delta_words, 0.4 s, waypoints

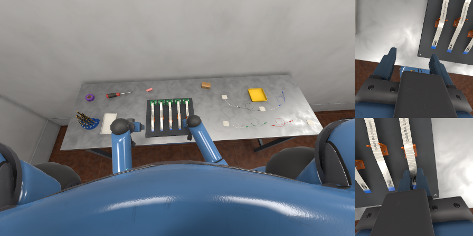R 79 823 360, -2 93 36, 100 0 7, 14. L -243 723 291, -2 93 36, 100 0 6, 70. Camera 864, 0 90 44, 100 0 0

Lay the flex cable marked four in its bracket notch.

R down 5 away 1 tipaway 0 open 12 L right 0
